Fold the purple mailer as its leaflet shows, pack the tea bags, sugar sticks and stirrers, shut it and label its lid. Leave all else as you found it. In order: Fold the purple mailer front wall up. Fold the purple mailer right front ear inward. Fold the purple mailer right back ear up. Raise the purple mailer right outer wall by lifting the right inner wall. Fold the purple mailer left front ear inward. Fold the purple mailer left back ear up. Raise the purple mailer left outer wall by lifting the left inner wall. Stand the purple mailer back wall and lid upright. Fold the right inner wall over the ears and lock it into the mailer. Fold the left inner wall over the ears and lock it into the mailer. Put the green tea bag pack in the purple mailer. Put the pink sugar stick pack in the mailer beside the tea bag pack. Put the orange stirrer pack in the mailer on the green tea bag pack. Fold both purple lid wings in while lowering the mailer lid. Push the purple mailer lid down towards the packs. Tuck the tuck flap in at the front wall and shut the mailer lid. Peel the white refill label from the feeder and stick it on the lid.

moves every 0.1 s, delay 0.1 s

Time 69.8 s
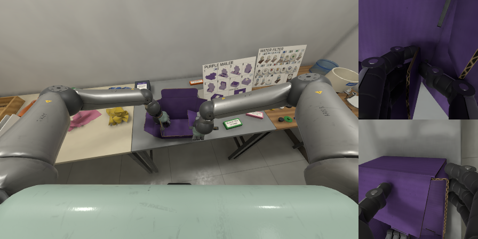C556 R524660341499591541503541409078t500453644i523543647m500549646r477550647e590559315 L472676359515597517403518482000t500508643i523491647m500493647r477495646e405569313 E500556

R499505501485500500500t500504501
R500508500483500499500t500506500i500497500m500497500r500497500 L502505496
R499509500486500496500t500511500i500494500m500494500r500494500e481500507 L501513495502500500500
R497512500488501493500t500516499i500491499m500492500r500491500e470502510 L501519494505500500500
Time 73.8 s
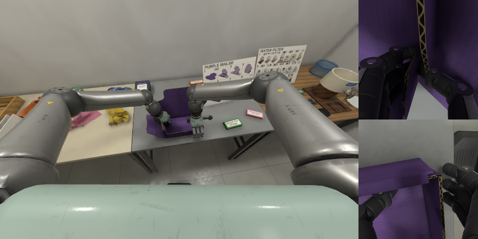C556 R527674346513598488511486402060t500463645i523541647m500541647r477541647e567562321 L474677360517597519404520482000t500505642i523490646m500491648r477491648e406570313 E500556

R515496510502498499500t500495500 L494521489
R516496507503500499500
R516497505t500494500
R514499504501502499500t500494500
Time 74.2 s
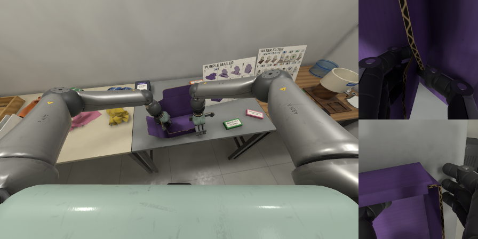C556 R531673350513599491517488402062t500461645i523541647m500541647r477541647e569560321 L474677359518597518404521482000t500505642i523488647m500491648r477492647e406570312 E500556

R508502504498502499500t500494501
R505504503497502498500t500494500
R504503502
R505503502499502499500t500494500
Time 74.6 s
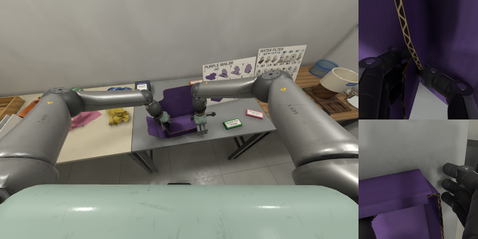C556 R533674351514598488517486403064t500459645i523541647m500541647r477541647e569561321 L474677359517597518404521482000t500505642i523488647m500491648r477492647e405570313 E500556

hold
R505502502
R505502502500502499500t500495501
hold
R501500504501499500500
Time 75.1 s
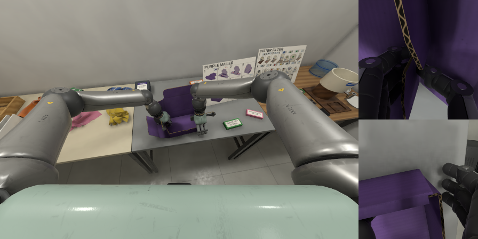C556 R533674351514598488517485402065t500458645i523541647m500541647r477541647e568561321 L474677360518597518404521482000t500505642i523488647m500491648r477492647e406570313 E500556

R492496509504494501500t500495501
R488489511509492504500t500495500
R492480505516494508500t500499500
R500477498522497512500t500502499
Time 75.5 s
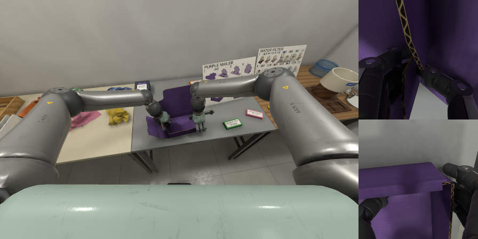C556 R530671354511599499526496403069t500453646i523541647m500541647r477541647e569559321 L474677359517597518404521482000t500505642i523488647m500491648r477492647e405570312 E500556

R504480495524498514500t500504500
R507485496522499514500
R510490498518499511500t500502500
R510497501510500506500e528501485 L493517490
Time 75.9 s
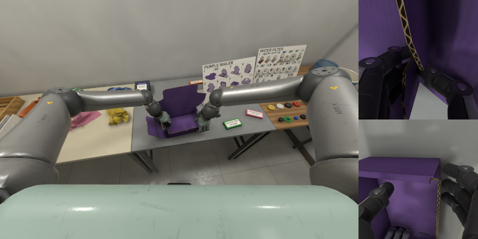C556 R531663353491594533525534409067t500456645i523541647m500541647r477541647e594554314 L473677359517597518404520482000t500505642i523488647m500491648r477492647e405570313 E500556

R507505502501500502500e510500495 L493511490498501503500
R503509503496500500500 L493505491496501502500
R502510502495500498500t500501500 L494501494493501501500
R503512501492500497500 L496499498492500500500
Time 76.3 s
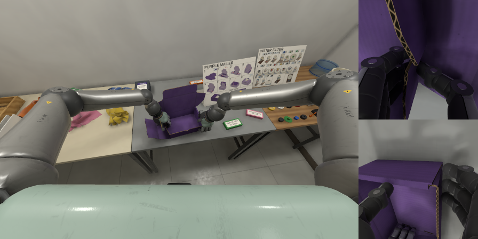C556 R534663354488592536524538411068t500455645i523541647m500541647r477541647e602554310 L473677358517598514404519482000t500505642i523490648m500491648r477492647e405570313 E500556

R503515501488500497500t500504500 L498499499
R503517501487500496500t500505501 L499501499497500500500
Rt500507501 L500502500i500508497
R503518499491501498500t500508502
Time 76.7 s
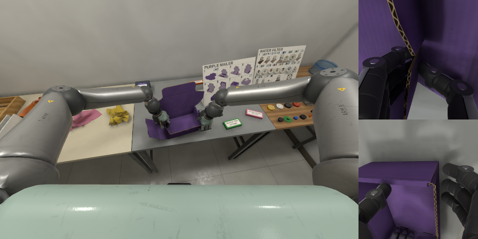C556 R534663356490595530526531409070t500453643i523541647m500541647r477541647e599553313 L472676358517598508404519481000t500506643i523492647m500491648r477491648e407570314 E500556

Rt500509502
hold
Rt500510503
Rt500511503
R503513498491499497500t500509503i500502500m500502500r500502500 Lt500495498i500504498m500506498r500506498
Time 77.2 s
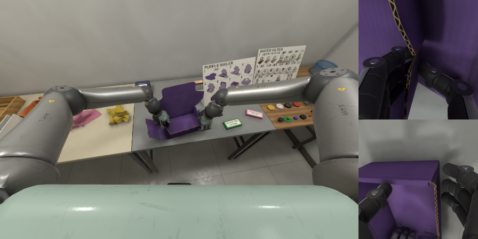C556 R534663356490595530525532408069t500454644i523541647m500541647r477541647e599553313 L472676358517598508404518481000t500506643i523492648m500491648r477491648e407570315 E500556

R503500497489499497500 Lt500499500i500501500m500501500r500501500
R497488502487499496500t500509502m500502500 L499501500t500501500i500499500m500499500r500499500
R484478514485498495500 L499499500
R473481523485497495500t500503500 L498492499i500501499m500501499
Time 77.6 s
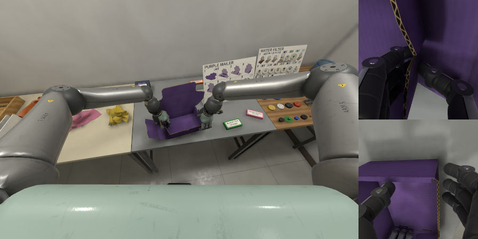C556 R532659355493598520527521406065t500459647i523542647m500542647r477542647e596551312 L472676357517598507404518480000t500506643i523489648m500489648r477489648e406569313 E500556

R468501527486497495500t500496499 L498479498i500501499m500501499
R472523522487497496500t500496498i500499500m500498500r500498500 L498467497501502500500t500503500i500499499m500498499r500498500
R483538511490497497500r500496500 L498462494502505501500t500507500i500494498m500493499r500493499e491476501
R492551502495498499500i500498500r500495501 L497464490503510502500t500514501i500491499m500489499r500491499
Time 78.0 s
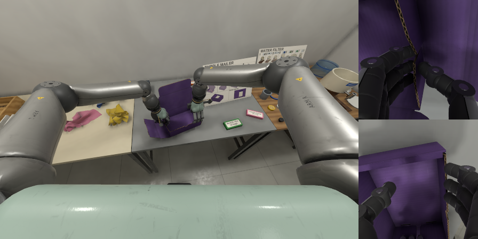C556 R522659366499600498533498405069t500458646i523544646m500545645r477546645e572551321 L472666356517598508403518483003t500509643i523488648m500489648r477489648e404565313 E500556

R501501501500500500500t500498500i500497501m500496503r500494503 L501506503499499500500t500515501i500489499m500489499r500489499 B500500500
R502498502t500498500i500495501 Lt500515501i500489500m500489500r500489500
R502503507506501500500r500498503 Lt500513501i500489500m500490500r500489500
R501504498i500499500m500499501r500501501 Lt500513501i500489500m500489500r500488500
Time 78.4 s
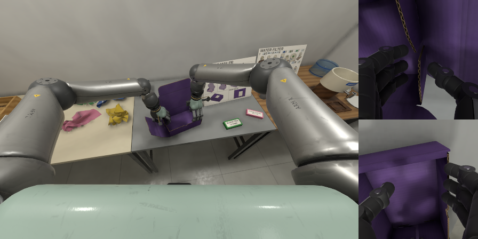C556 R522659367500600491533492406069t500457645i523544647m500544646r477541647e563552321 L471665356517598508403518483030t500524644i523477647m500477647r477477647e404562312 E500556

Rr500502500 Lt500513501i500489500m500489500r500488500
Ri500496499m500496501 Lt500513500i500489500m500488500r500488500
Lt500511500i500490500m500490500r500490500
Ri500498500 Lt500506500
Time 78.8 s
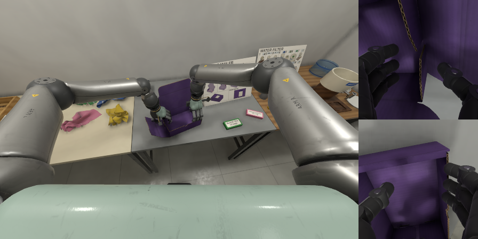C556 R522659367500600494534494406068t500456645i523542646m500542646r477541647e564552322 L471664356517598508403518483057t500538645i523464647m500464647r477464647e403562313 E500556

hold
R501504499t500501500i500498500m500498501r500499500 L500499499
R499497502t500503500 L500488497501502500500
R495490505503498501500t500507500i500496500m500496501r500497500 L499474494503506501500
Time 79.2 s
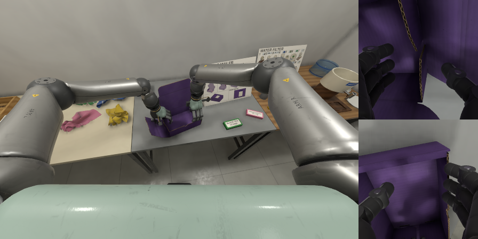C556 R522659367500600493533494406068t500456645i523543647m500542646r477542647e564552321 L471664356517598508403518484065t500542645i523459647m500459647r477459647e403562313 E500556

R490497510505496500500t500501500i500499500m500499500r500499500 L495467487506513502500
R487514511506494500500t500499500 L491468479508520502500
R490530508505494500500 L485473474510525502500e472480485
R497537504504495500500 L481479472511527501500e467482479
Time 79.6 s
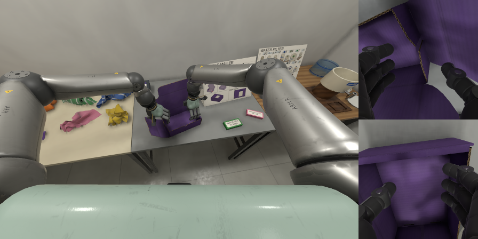C556 R517661371500600499540500408064t500459645i523541646m500540647r477540647e560553321 L468650350517597514402516508065t500542645i523459647m500459647r477459647e395555309 E500556

R500535501 L477485471511527500500e461490471
R501528500 L474491471510527499500
R500520499 L472496473510527498500
R500515499 L471502473511527497500
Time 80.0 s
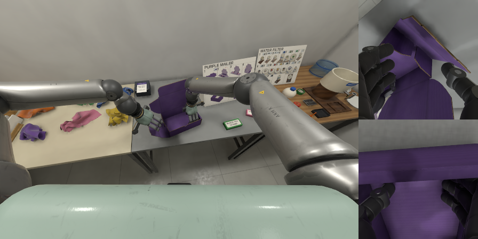C556 R516676372500600501543501410065t500458645i523541646m500541646r477541646e555563320 L458645338525594521414512550065t500542645i523459647m500459647r477459647e378550296 E500556

R501514498 L474512476511527496500
R501515498r500500501 L477522482510527495500
Ri500500501m500500501 L485530489509527494500
L493534495508525494500
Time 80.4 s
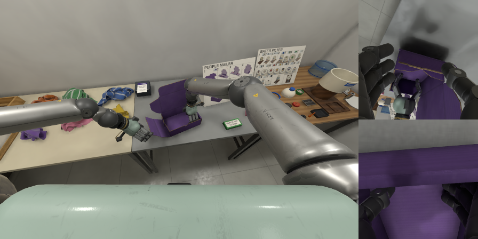C556 R517677374500600500543500410065t500458645i523541646m500541646r477541646e552566321 L447652329541589522442507581065t500542645i523459647m500459647r477459647e363554277 E500556

R501515498 L506534502505518495500e506512509
R501515498t500499500r500500502 L517530507503510497500
Rm500499502r500500502 L520523509
Rt500498500 L517516507
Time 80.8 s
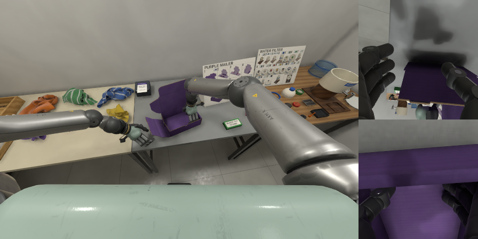C556 R517677374500600500543500410065t500459645i523542646m500542646r477541646e551566321 L451666330551584517462504593065t500542645i523459647m500459647r477459647e365560279 E500556

Ri500499501 L510509504
Rt500497500
hold
Ri500499501r500500502 L501499501
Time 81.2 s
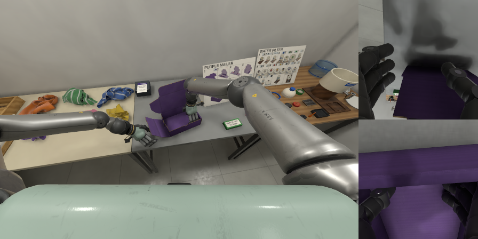C556 R517677374501600499543499409066t500458645i523542647m500542646r477541646e551566321 L454669331551584517462504592065t500542645i523459647m500459647r477459647e368563283 E500556

hold
Rt500497500i500499501r500500502 Le502494505
Le504486510
Rt500498501m500498501 L502499500e506485512
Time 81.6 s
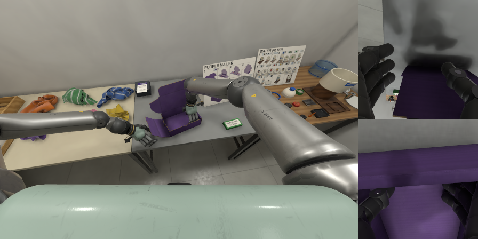C556 R517676374501600499543499409067t500457645i523541647m500541647r477541646e550566321 L454669331551584517462504592065t500542645i523459647m500459647r477459647e368562284 E500556

Le507484513
Le509485514
Le510485514
Le512482516
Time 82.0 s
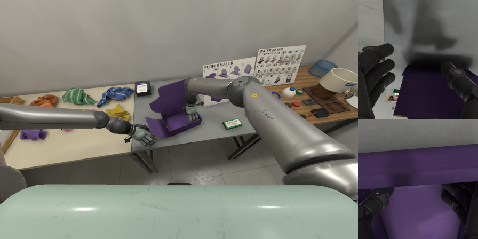C556 R517676374500600499542499409067t500456645i523541647m500541647r477541647e551566321 L454669331551584517462504592065t500542645i523459647m500459647r477459647e371555289 E500556

Le513483516
Ri500498500 L501500500
Rt500499500
Rt500500499
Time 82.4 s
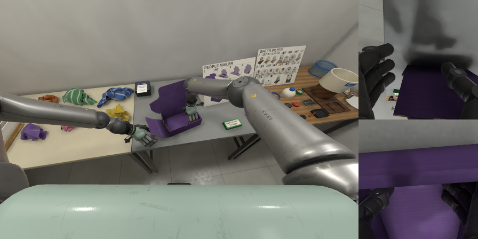C556 R517677374500600499542499409067t500456645i523541647m500541647r477541647e550566321 L454669331551584517462504592065t500542645i523459647m500459647r477459647e375549295 E500556

Rt500501500
hold
L502500501
R501517498 L511496501502497505500
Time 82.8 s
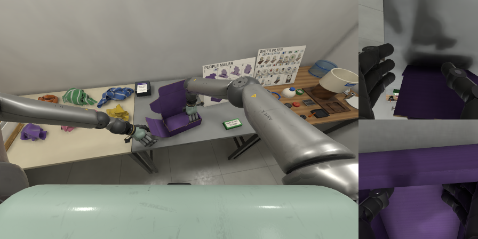C556 R517677374500600499542499409067t500456645i523541647m500541647r477541647e550566321 L454669331551584518462504592065t500542645i523459647m500459647r477459647e375549294 E500556

R501518498 L522491502506493510500e507504508
R501519497m500497501 L527489503508491516500e515510515
R501520497r500499502 L525491503507492520500e529509527
Rt500501500 L522493504506494523500e549505539
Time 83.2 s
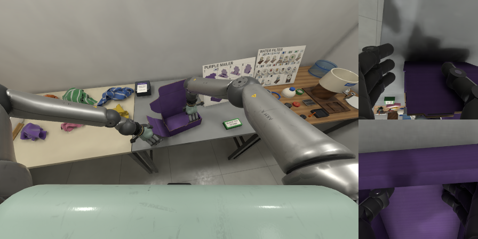C556 R517676375500600499542499409067t500457645i523542647m500542647r477541646e550566321 L462665333533590529454488588065t500542645i523459647m500459647r477459647e379551299 E500556

L520495504504494525500
L520496505504495525500
Ri500497500 L523495507505497525500
Rm500496501 L524496508506497523500
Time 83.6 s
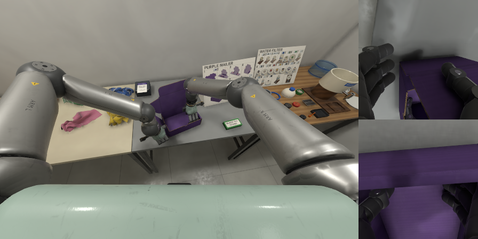C556 R516677375500600499542499409067t500457645i523542647m500542647r477542646e550566321 L470663335499593538457465583065t500542645i523459647m500459647r477459647e406552317 E500556

Rt500502500 L525497509506498516500e578502512
L523498510505499509500e557497504
L516499509503499505500t500501499
L511499508
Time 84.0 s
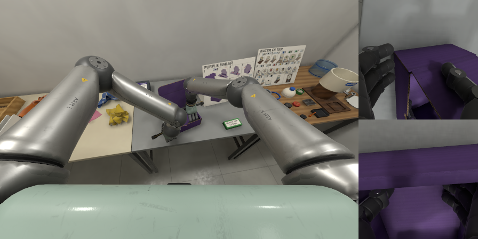C556 R516676375500600499542499409067t500457645i523542646m500542646r477541646e549566321 L479661339480587545463451579065t500542645i523459647m500459647r477459647e438552323 E500556

L507500509499500500500
Ri500496500 L506501510495500497500
Rr500498502 L506503510488500494500
Rm500496501 L504506510482501491500
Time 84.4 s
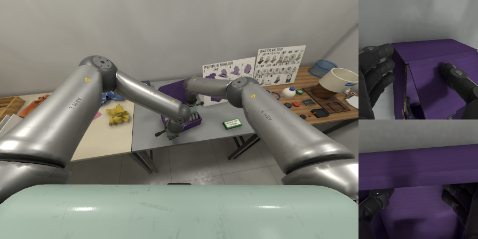C556 R516676375500600499542499409067t500457645i523541646m500542646r477541646e549566321 L482661342481589541461455580065t500542644i523459647m500459647r477459647e441551323 E500556

Rm500496501 L502510508479502490500
Rt500503501r500499502 L501511506480501492500t500501501
Ri500497501 L502509505485500497500
L503512505486500501500
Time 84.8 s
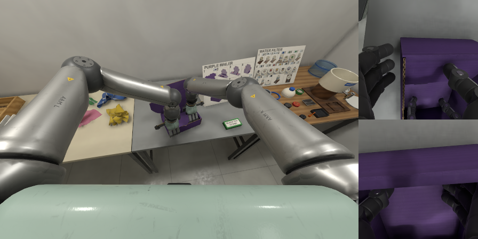C556 R516677375500600499542499409067t500456645i523541646m500541646r477541646e549566321 L484663344491598517458481589067t500544644i523459647m500459647r477459647e430552323 E500556

Rt500504500 L506519508482500502500
Rm500496501 L507523510480499500500t500497501
R501520498 L504523507484498498500
Rt500504500 L501518503489499497500t500497501
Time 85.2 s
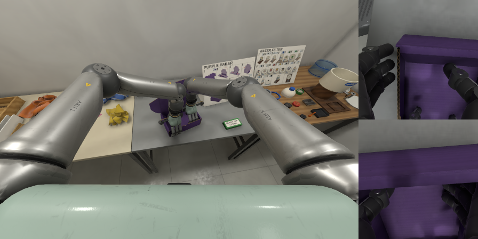C556 R516676375500600499542499409067t500457645i523541647m500542647r477542647e549566321 L487669347489599494458501591067t500544645i523459647m500459647r477459647e439557323 E500556

R500500500500500500500m500495501 L500500500500500500500t500497501
hold
Rt500502500i500501500m500500499r500499500
Rt500499500m500503499r500500499 Lt500499500
